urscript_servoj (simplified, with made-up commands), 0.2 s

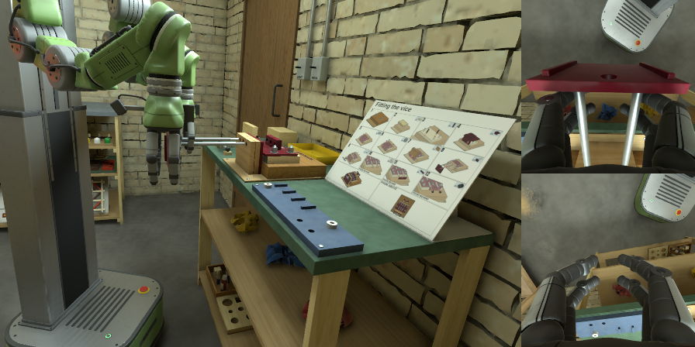R joints 26 -11 70 51 123 145 -14, 469 -386 960, -1 1 -100, -35 94 1, 27, tips 18 -22 147, 18 22 147, -18 22 147, -18 -22 147. L joints -38 -36 88 51 47 -130 24, 365 -27 927, -1 0 -100, -49 87 1, 48, tips 18 38 145, 18 -27 144, -18 -27 144, -18 26 144. Torso joints 770. Base. Camera 717 -942 1153, -11 95 -29, 99 14 8
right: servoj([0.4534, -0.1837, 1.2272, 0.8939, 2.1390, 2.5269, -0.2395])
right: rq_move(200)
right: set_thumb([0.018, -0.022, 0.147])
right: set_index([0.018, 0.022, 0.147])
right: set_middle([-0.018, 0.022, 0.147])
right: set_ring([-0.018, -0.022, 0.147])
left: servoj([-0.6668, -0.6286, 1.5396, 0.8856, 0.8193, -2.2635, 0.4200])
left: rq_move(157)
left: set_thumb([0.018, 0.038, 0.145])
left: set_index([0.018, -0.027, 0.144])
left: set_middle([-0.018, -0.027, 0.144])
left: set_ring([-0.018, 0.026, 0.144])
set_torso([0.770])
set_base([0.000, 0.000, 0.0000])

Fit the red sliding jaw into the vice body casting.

right: servoj([0.4542, -0.1871, 1.2280, 0.8969, 2.1398, 2.5263, -0.2398])
left: servoj([-0.6471, -0.6246, 1.5503, 0.8769, 0.8414, -2.2770, 0.4129])
left: rq_move(187)
left: set_thumb([0.018, 0.014, 0.140])
left: set_index([0.018, 0.006, 0.133])
left: set_middle([-0.018, 0.007, 0.132])
left: set_ring([-0.018, -0.005, 0.133])
set_base([0.000, 0.000, 0.0001])
